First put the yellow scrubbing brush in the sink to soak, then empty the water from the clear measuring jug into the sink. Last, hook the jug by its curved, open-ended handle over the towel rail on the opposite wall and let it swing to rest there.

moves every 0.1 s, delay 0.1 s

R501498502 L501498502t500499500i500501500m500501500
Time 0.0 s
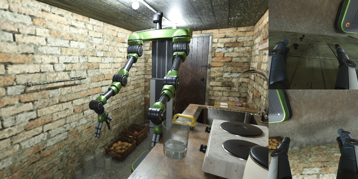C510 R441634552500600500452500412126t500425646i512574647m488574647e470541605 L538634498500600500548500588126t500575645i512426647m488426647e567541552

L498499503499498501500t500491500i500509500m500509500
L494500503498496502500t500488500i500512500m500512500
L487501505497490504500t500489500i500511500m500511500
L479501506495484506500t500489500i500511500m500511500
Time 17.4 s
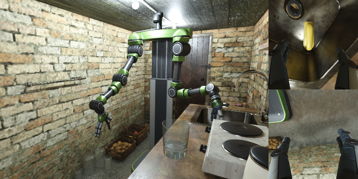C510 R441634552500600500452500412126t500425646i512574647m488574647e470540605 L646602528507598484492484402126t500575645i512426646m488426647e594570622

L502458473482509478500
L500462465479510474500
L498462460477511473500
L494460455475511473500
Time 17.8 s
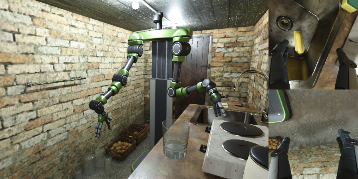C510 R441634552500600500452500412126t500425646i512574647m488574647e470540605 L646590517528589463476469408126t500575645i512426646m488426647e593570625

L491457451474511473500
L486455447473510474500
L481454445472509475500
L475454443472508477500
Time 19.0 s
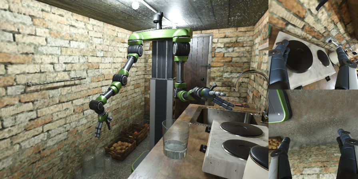C510 R441634552500600500452500412126t500425646i512574647m488574647e470540605 L622555466554515417438441448126t500575645i512426646m488426647e601571608

L483496487498497499500
L485497488
L485498488500497500500
L486499488500498500500
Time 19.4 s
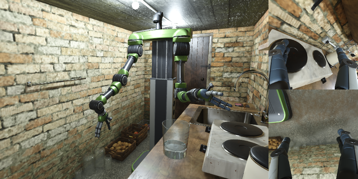C510 R441634552500600500452500412126t500425646i512574647m488574647e470540605 L616554461557512418439440449126t500575645i512426646m488426647e600570601

L485499488499498500500
L481500485500498500500
L465502475501496499500
L447506465504494499500
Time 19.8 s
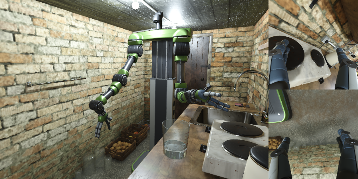C510 R441634552500600500452500412126t500425646i512574647m488574647e470540605 L610554456559512420440440447126t500575645i512426646m488426647e598569595

L432511461508493499500
L423514463513494499500
L418516469516496498500
L415516476519498497500
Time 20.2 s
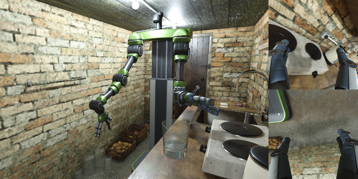C510 R441634552500600500452500412126t500425646i512574647m488574647e470540605 L588558444565519426443447437126t500575645i512426646m488426647e589564579

L414515483520499496500
L413513489521501495500
L412512495522503494500
L412511501523504494500
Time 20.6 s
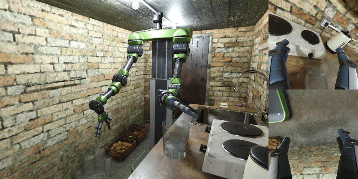C510 R441634552500600500452500412126t500425646i512574647m488574647e470541605 L561563439566530432441465427126t500575645i512426646m488426647e576555567

L413509507524506493500
L417507511523507493500
L429506512521507493500
L445506510517507494500
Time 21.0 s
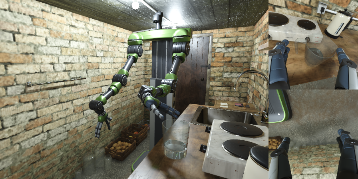C510 R441634552500600500452500412126t500425646i512574647m488574647e470541605 L535567442565541436434489425126t500575645i512426646m488426647e562545560

L465505506512505496500
L481504503507504498500
L493502501504502499500
hold
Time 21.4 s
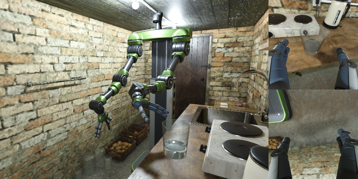C510 R441634552500600500452500412126t500425646i512574647m488574647e470541605 L525569443564545438431499428126t500575645i512426646m488426647e556540558

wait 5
L502498501
hold
hold
L501499501
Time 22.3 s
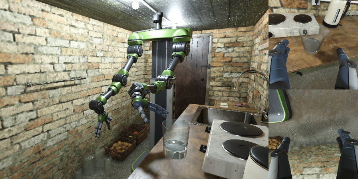C510 R441634552500600500452500412126t500425646i512574647m488574647e470541605 L525569443564545438431500428126t500575645i512426646m488426647e556540558

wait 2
L505501497
L510505492
L518510483
L525515476499499500500
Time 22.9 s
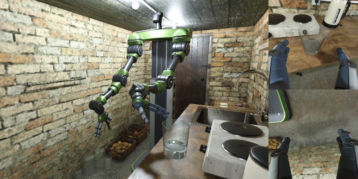C510 R441634552500600500452500412126t500425646i512574647m488574647e470541605 L526570442564545438431500428126t500575645i512426646m488426647e557540558

L529518473
L530519474
L528517477
L526515481
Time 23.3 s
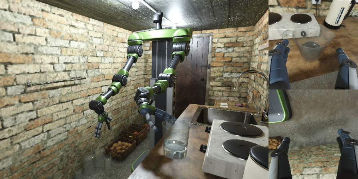C510 R441634552500600500452500412126t500425646i512574647m488574647e470541605 L536576432565545438431500427126t500575645i512426646m488426647e559534551

L522512484
L520510488
L515507492
L511505496
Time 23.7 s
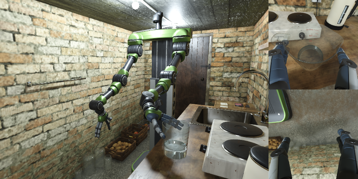C510 R441634552500600500452500412126t500425646i512574647m488574647e470541605 L542580427565545438431500427126t500575645i512426646m488426647e561530546

hold
L504499501
hold
hold
hold
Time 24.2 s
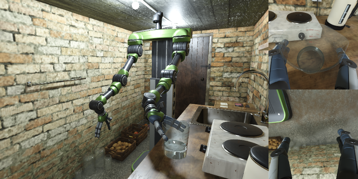C510 R441634552500600500452500412126t500425646i512574647m488574647e470541605 L543581426565545438431500427126t500575645i512426646m488426647e561529545

hold
hold
L502497504i500500501
hold
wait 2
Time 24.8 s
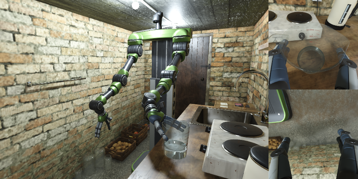C510 R441634552500600500452500412126t500425646i512574647m488574647e470541605 L543581426565545438431500427126t500575645i512425647m488426647e561530546

Li500501500
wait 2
Lt500494500i500505500m500505500
hold
Lt500496500
Lt500501501i500498500m500504500
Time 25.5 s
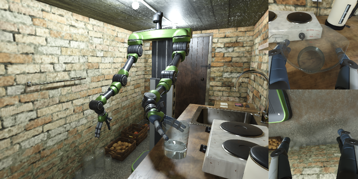C510 R441634552500600500452500412126t500425646i512574647m488574647e470541605 L543581426565545438431500427124t500571645i512430647m488431647e561530546

Lt500502501i500498500m500504500
Lm500504500
Lt500499500m500499500
Lt500488503i500509503m500507502
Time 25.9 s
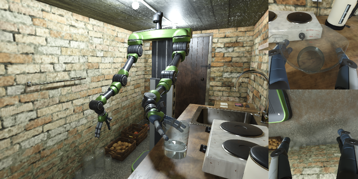C510 R441634552500600500452500412126t500425646i512574647m488574647e470541605 L543581426565545438431500427125t500573646i512428647m488434647e561530546

Lt500476505i500518504m500517503
Lt500468505i500525505m500524503
L502497503i500522504m500524503
L502495503t500469504m500525503
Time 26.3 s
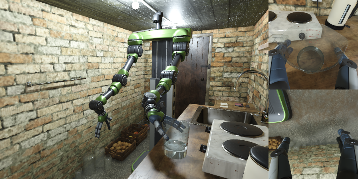C510 R441634552500600500452500412126t500425646i512574647m488574647e470541605 L543581426565545438431499427117t500569647i512433648m488435647e561531546

L502490503
L502485503500499500500
L503479507500498500500
L505477513500496500500
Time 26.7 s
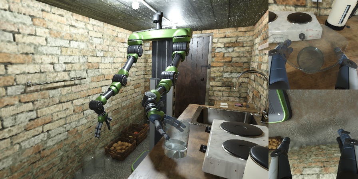C510 R441634552500600500452500412126t500425646i512574647m488574647e470541605 L543579426565545439432500427117t500568647i512433648m488435647e562533547

L508477522500494500500
L512479532501491499500
L517483541501488499500
L522488550502485499500
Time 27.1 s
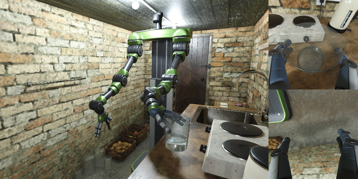C510 R441634552500600500452500412126t500425646i512574647m488574647e470541605 L546573433569545443437500423117t500568647i512433648m488435647e564541553

L527492557502483499500
L531496562502482498500
L535497564503482498500
L538498564503483498500
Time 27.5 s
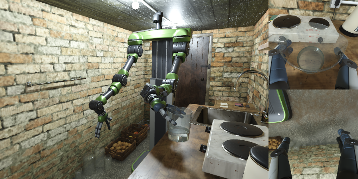C510 R441634552500600500452500412126t500425646i512574647m488574647e470541605 L554571450578546457450502413117t500568647i512433648m488435647e568550563

L541498563504483498500
L543499562504484498500
L545499561504485498500
L546499559505486498500
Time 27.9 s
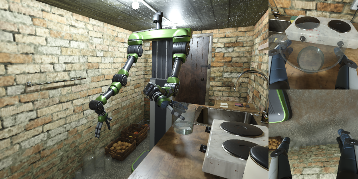C510 R441634552500600500452500412126t500425646i512574647m488574647e470541605 L567571469584546472466507406117t500568647i512433648m488435647e575559574

L547498558505486498500
L548498557505487498500
L550498556505487498500
L551498555506488499500
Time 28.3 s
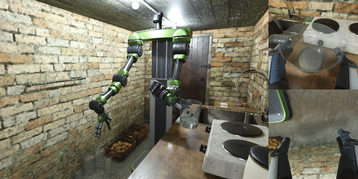C510 R441634552500600500452500412126t500425646i512574647m488574647e470540605 L582571487588546487479512403117t500568647i512433648m488435647e583565584

L552498554506488499500
L552498553506489499500
L553498553506490499500
L553497552507490499500
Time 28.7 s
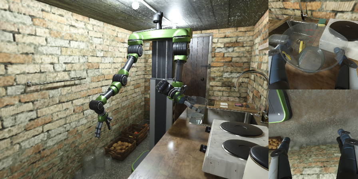C510 R441634552500600500452500412126t500425646i512574647m488574647e470540605 L598571503589546500491518402117t500568647i512433648m488435647e591569595

L554497552507490499500
L554497551507491500500
L555497551507491500500
L555497550507492500500
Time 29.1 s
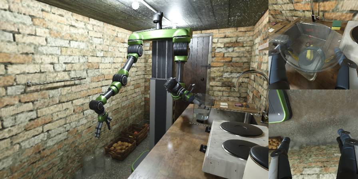C510 R441634552500600500452500412126t500425646i512574647m488574647e470540605 L615570519589545512500525403117t500568647i512433648m488435647e598571606

L556497550507492500500
L556497549507492500500
L556497549507492500500
L556497548507493500500
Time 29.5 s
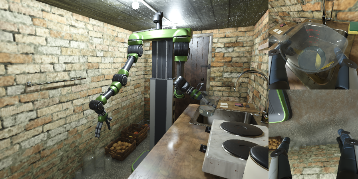C510 R441634552500600500452500412126t500425646i512574647m488574647e470540605 L633570534587544523509532406117t500568647i512433648m488435647e602571618

L553496546507493501500
L549496544506494501500
L543496539505494501500
L536497533504496500500
